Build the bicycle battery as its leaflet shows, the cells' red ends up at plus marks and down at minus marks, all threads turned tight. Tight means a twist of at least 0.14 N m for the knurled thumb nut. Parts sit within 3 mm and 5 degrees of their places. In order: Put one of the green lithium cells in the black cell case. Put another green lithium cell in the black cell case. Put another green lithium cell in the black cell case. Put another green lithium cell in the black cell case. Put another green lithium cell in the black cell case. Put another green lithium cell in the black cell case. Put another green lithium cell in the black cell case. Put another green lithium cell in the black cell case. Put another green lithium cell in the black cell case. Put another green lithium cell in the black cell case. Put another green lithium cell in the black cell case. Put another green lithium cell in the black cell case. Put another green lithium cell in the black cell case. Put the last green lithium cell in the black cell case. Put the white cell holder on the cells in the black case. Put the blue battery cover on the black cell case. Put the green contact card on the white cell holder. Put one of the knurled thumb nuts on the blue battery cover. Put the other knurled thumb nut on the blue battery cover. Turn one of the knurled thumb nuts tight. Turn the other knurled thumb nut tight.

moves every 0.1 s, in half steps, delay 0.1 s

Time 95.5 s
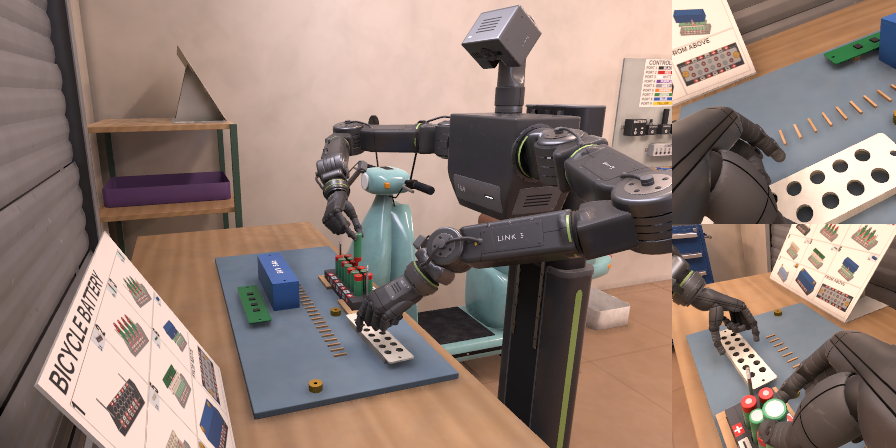C516 R511583512554576465446500416006t513526604i513551605m505537553r491535548l482534543e511538621 L518611455486591539594500535039t512497604i512425606m505464562r492466555l482467550e609546412

R501546502 L503524500
R504554502 Lt500496500i500503500
R504554502t502513496i502487495l500501500 L501500502500500500500t500496500i500506500
R501548502t501504499i501496499l500501500
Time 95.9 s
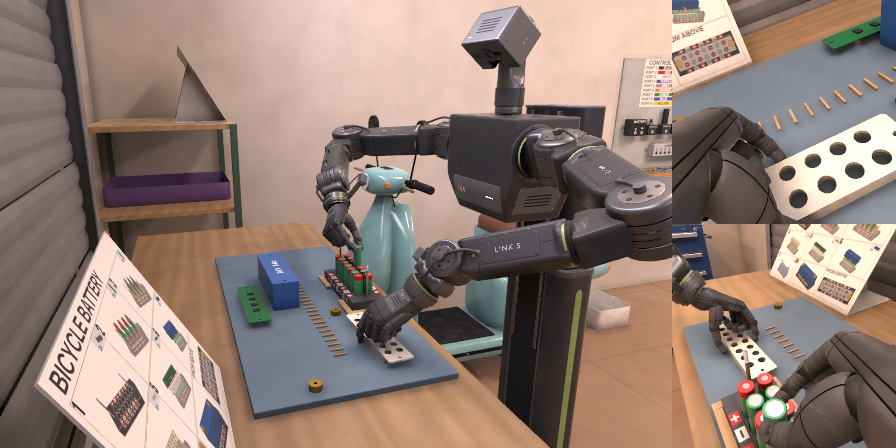C516 R511592512554576464446499416006t513526604i513551605m505537553r491535547l482535543e511542620 L518614455486592538594500535033t513493604i512429605m505464562r492466555l482467550e608548412

R501538502t500499500i500501500l500499500 Lt500496500i501505500
R501524502t500499500i500501500l500499500 Lt500496500i501505500
R501510502499500498500t500498500i500501500 Li500505500
Rt500498500i500502500 Lt500499500i500501500
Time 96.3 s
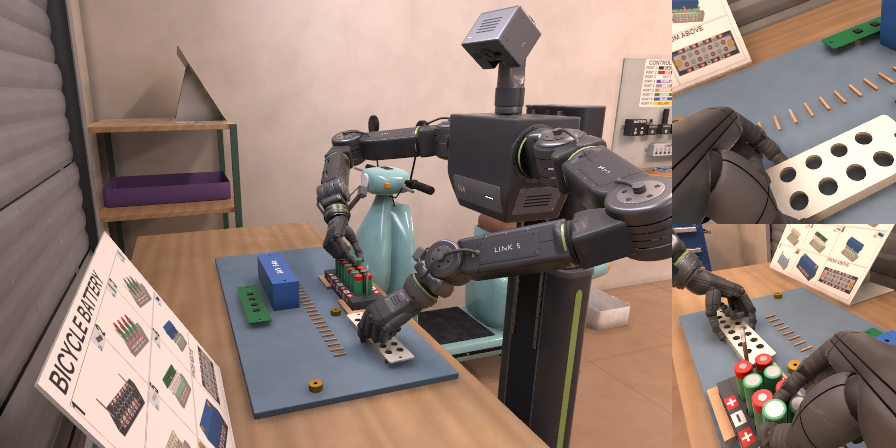C516 R511597512554576464446499416009t513524604i513553606m505537553r491535547l481534543e511545619 L518614454486592538594500535030t513492605i513434605m505464562r492466555l482467550e608548412

R501498502500500500500t500497500i500503500 Lt500492499i500507499m500500499r500500499
R501494502t500498500i500504500m500500502r500500501l501500501 Lt500485499i501513498m500500497r500500497l500500498
R501488504503500503500m500500504r501498503l501499503 L501494502t501480498i502518497l501500498
R497470518504502507500m500500505r500499505 L501468502m500500497
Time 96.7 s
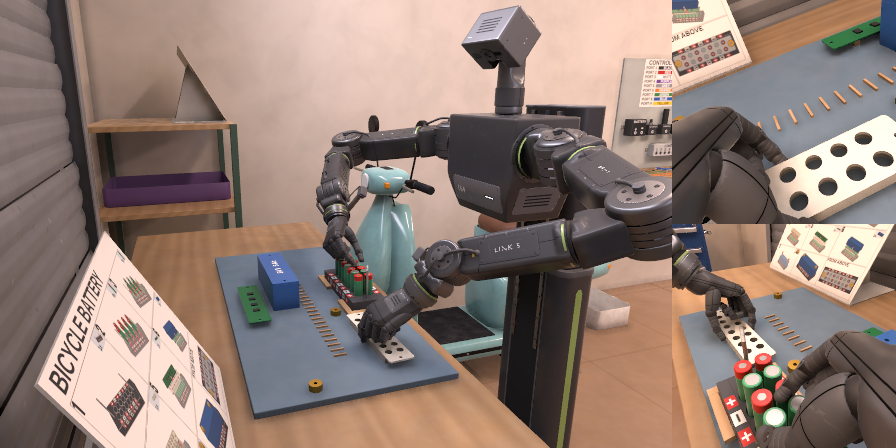C516 R511597513554576464446499416013t513521604i513557606m505537555r491535549l482534544e511545619 L518614455486592538594500535028t513490605i512435605m505464560r492466553l482467548e608548412

R491452539509506514500m500500505r500499503l500499505 L501436504t501480497i502519496m500500497r500500498l501500498
R481442574514510520500m500500502r500500502 L500396513r500500498
R474446606518512524500m500500502r500500502l500500503e547440581 L499372527500502500500m500500497r500500498l500500498e507480499
R465454626520512527500m500500502 L494366555e482466497
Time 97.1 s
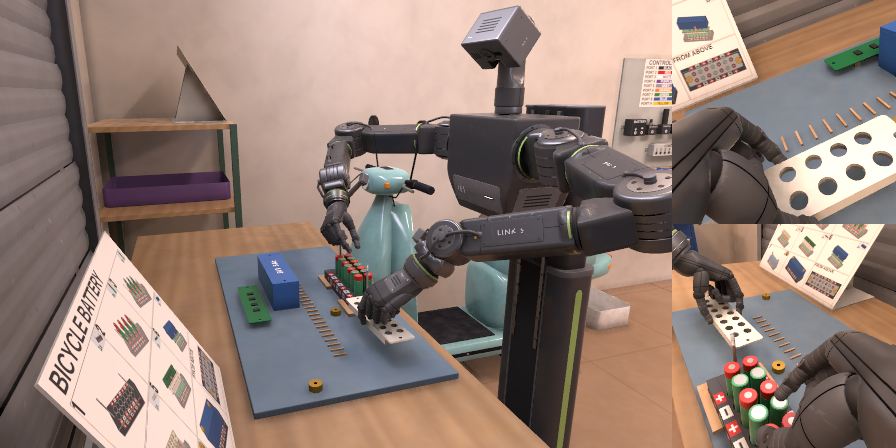C516 R507588523544584467442499419014t513521604i513558606m505537559r492534553l482533549e516536629 L517599456486592538594500535028t513490605i512435605m505464557r492466551l483467546e611544411

R463460633523512528500r500500502 L490378581500504500500m500500497r500500498l500500498e453468500
R462466634525512526500m500500502r500500502 L484404611500504500500e416468506
R464472628523512525500 L482432630
R474480590517508517500 L479464643500504500500m500499499r500499498l500499499
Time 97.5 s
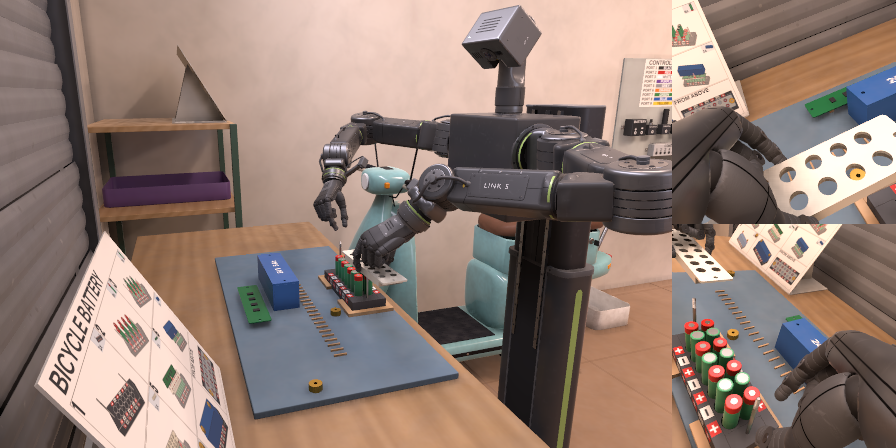C516 R500582546527593476436499424014t513521604i513558606m505537561r492534555l482533550e529532645 L515581473487592538594500533028t513490605i512435605m505464554r492466549l482467544e599539412

Rm500500501 L479486649
L479510649501504502500
R501500502 L479526643501504502500e360522573
L484536621501504502500
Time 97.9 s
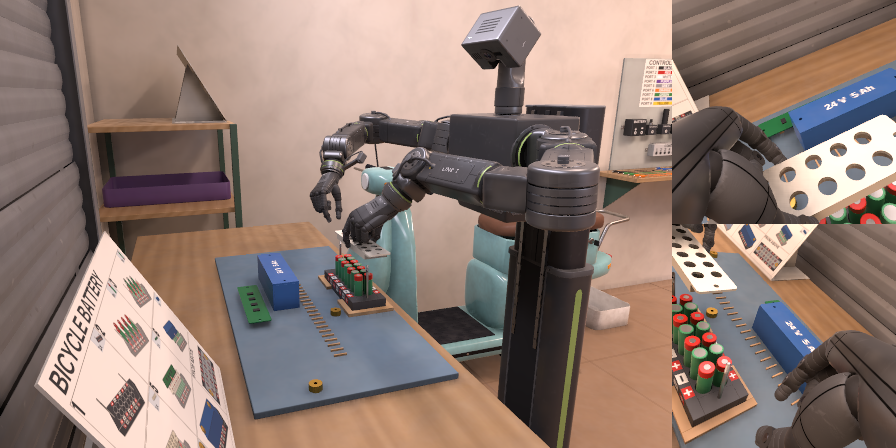C516 R498581552523595479434499425014t513521604i513558606m505537562r492534555l482533550e532532648 L511581499488592538595500531028t513490605i512435605m505463553r492465548l482466544e574541421

L489538593501504502500
L495528554
hold
L503504503
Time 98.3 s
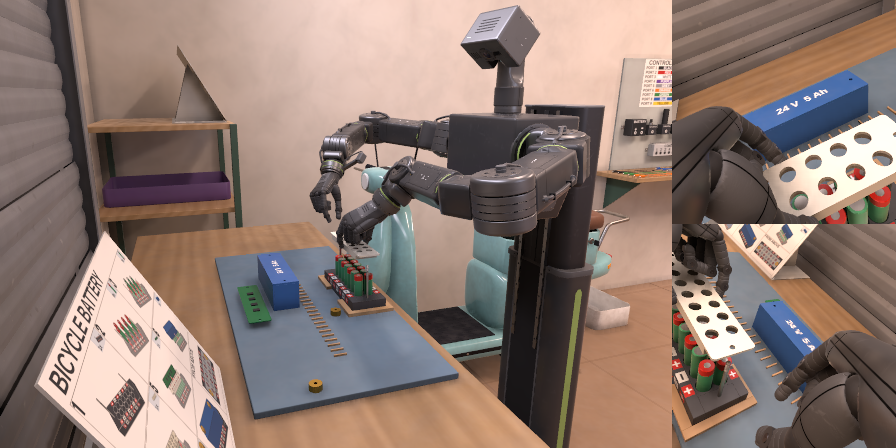C516 R498581552523595479434499424014t513521604i513558606m505537562r492534555l482533550e532532648 L509587511488591539596500530028t513490605i512435605m505463553r492465548l482466544e563545429

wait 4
R502498499
R503498497
hold
R503498497
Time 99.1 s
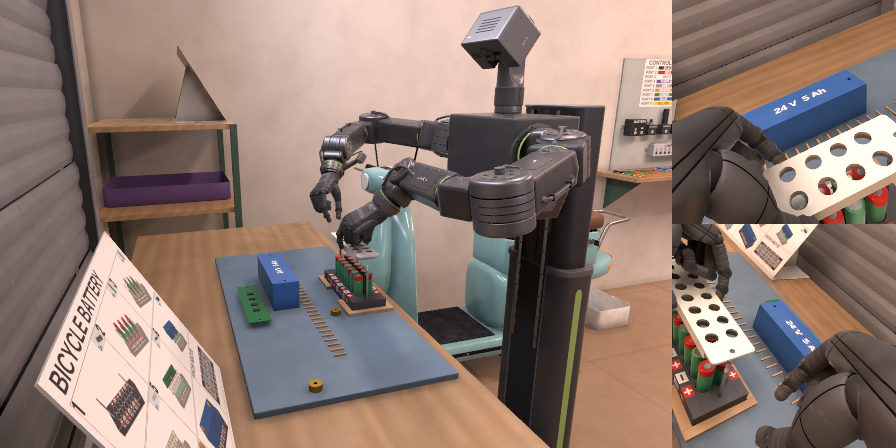C516 R498581552523595479434499424014t513521604i513558606m505537562r492534555l482533550e532532648 L509587511488591539596500529028t513490605i512435605m505463553r492465548l482466544e563546429

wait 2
L502500499
L502504499
L502508499499500498500
L502510499
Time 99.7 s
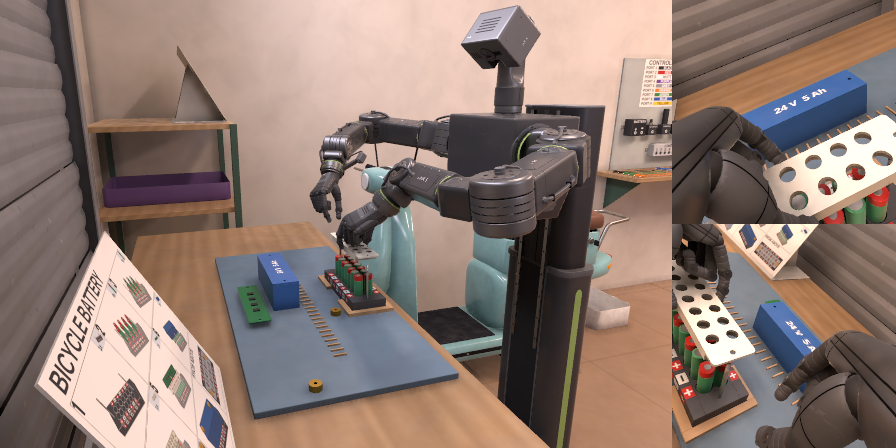C516 R498581552523595479434499424014t513521604i513558606m505537562r492534555l482533550e532532648 L509587511488591539596500529028t513490605i512435605m505463553r492465548l482466544e563546429

L502510499
L502510499502500499500
L503510497
L503512497
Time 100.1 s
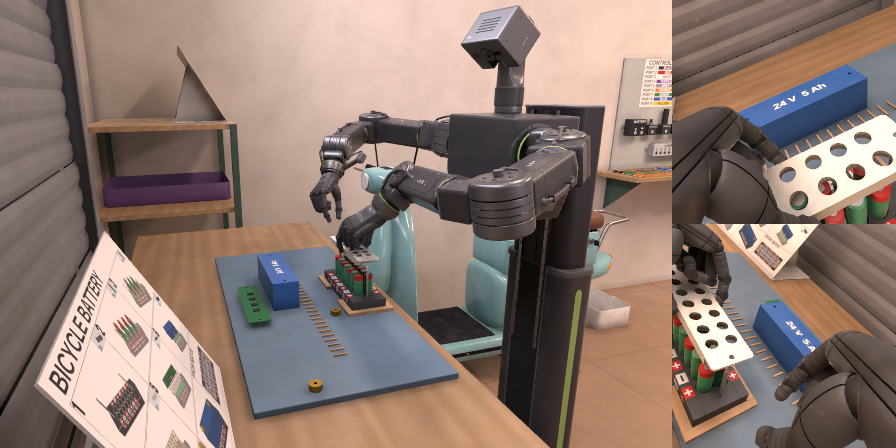C516 R498581552523595479434499424014t513521604i513558606m505537562r492534555l482533550e532532648 L509589511489592539596499529028t513490605i512435605m505463553r492465548l482466544e563547429

L502510499t500481497r499499499l500499499
L502510499
L502510499
L503510500
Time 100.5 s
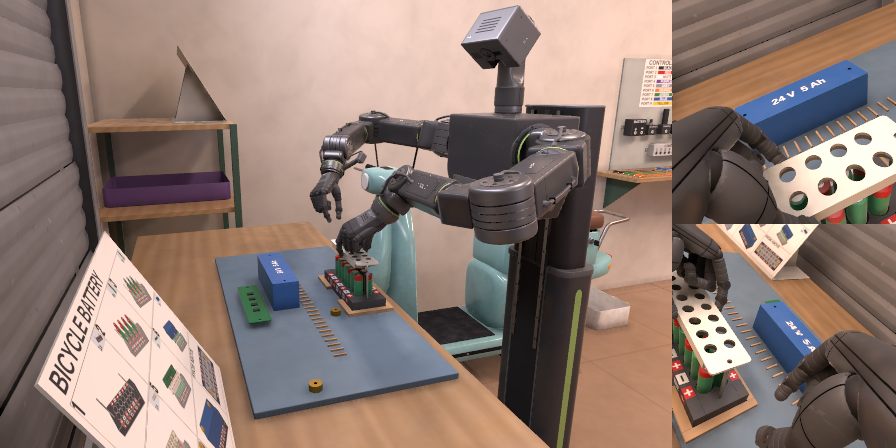C516 R498581552523595479434499424014t513521604i513558606m505537562r492534555l482533550e532532648 L509591511489591539596499529028t512489605i512435605m505463553r491465547l482465543e564548429

L503508500
L503504500500502500500
hold
hold
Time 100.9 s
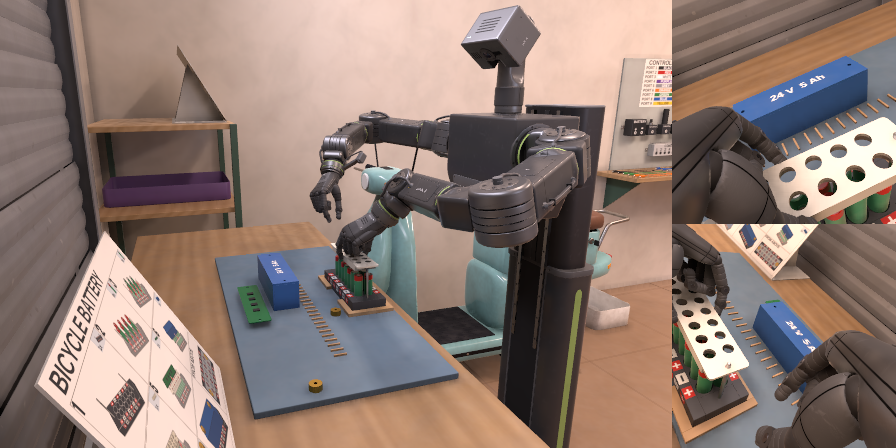C516 R498581552523595479434499424014t513521604i513558606m505537562r492534555l482533550e532532648 L509593511489591539596499529028t512489605i512435605m505463553r491464547l482465543e564549429

hold
R485492479504512505500t500495500i499505499 L503508500
R464488454509522511500t500489500i499511499 L504518499503500500500
R440496425514532514500t500484500i500516500 L503526497
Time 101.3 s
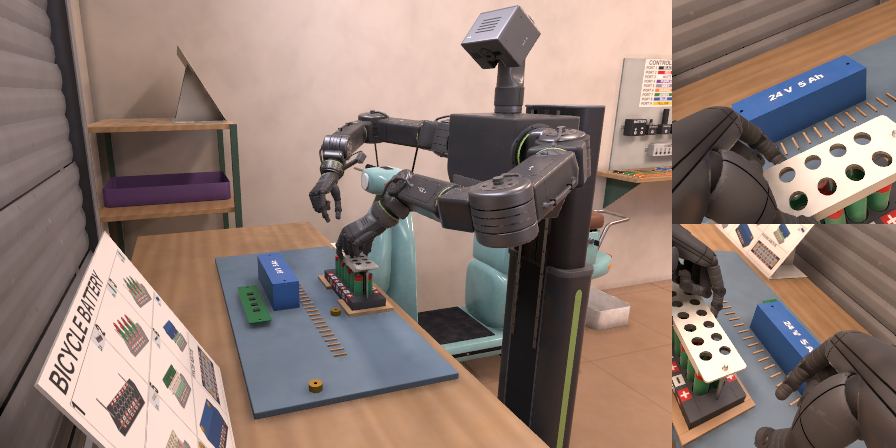C516 R495581549520596480430500428021t512516604i513563605m505537562r492534555l482533550e529530645 L509594511489591539596499529028t512489605i512434605m505463553r491464547l482465543e564550429

R424510407517538514500t500484500i500516500 L503528497503498500500t501486498i502515498
R414524398519540516500t500489500 L502524499t500495500i501505500
R411534395519542516500e413492351 L502518499t500501500i500499500
R412540393519542516500e427498345 Li500499500
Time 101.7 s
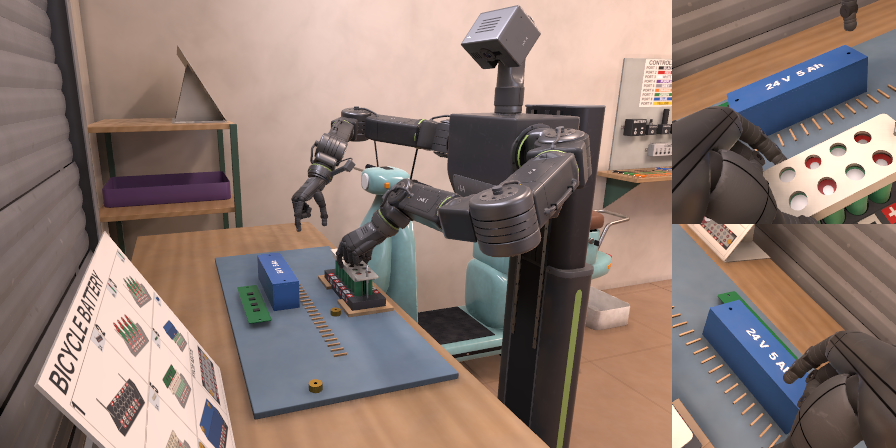C516 R481584533509599488416501446044t512501604i513578605m505537562r492534555l482533550e513528624 L509599511489591540596499530030t512491605i512433605m505463553r491464547l482465543e565553430

R416546398519540513500e441504338 Lt500502500i500498500
R428548412517536511500 Lt500502500i500498500
R443546430516532510500 Lt500505500i500494500m500500501r500500501l500500501
R467532457512522508500 L501492502t500503500m500501505r501502503e497490500
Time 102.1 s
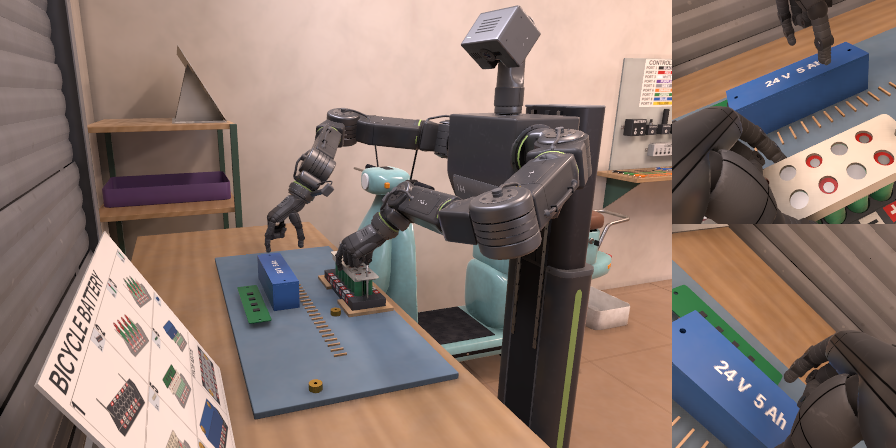C516 R467593517502600498406501466045t513500604i513578605m505537562r492534555l482533550e505529599 L509599510489591540596499530034t512494605i512430605m505463553r491465547l482465543e565553430

L503486500m500501506r500501505l501502504e499484496
L508468485496504498500m500501506r500501503l501503504
L516452466490510498500m500500504r500500502l500501504
L524442430485516497500m500499503r500500502l500500503
